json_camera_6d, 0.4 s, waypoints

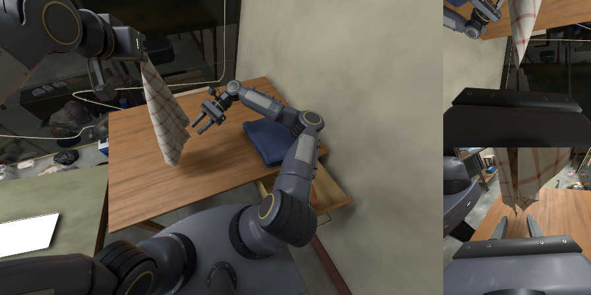R -105 -82 694, -72 70 5, -61 -66 43, 41. L -198 -223 401, 10 -30 95, -99 -5 9, 2. Base. Head -17 57. Camera 1506, 0 -54 -84
{"right": {"position": [-0.105, -0.082, 0.694], "rotation": [-0.334, -0.272, -0.903, -0.614, -0.665, 0.427], "gripper": 0.041}, "left": {"position": [-0.198, -0.223, 0.401], "rotation": [-0.018, 0.954, 0.299, -0.995, -0.048, 0.093], "gripper": 0.002}, "base": [0.000, 0.000, 0.000], "head": [-0.300, 1.001]}

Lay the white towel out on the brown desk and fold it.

{"right": {"position": [-0.136, -0.053, 0.693], "rotation": [-0.334, -0.272, -0.903, -0.614, -0.664, 0.427], "gripper": 0.041}, "left": {"position": [-0.198, -0.223, 0.401], "rotation": [-0.019, 0.954, 0.299, -0.994, -0.049, 0.094], "gripper": 0.000}, "base": [0.000, 0.000, 0.000], "head": [-0.300, 1.001]}
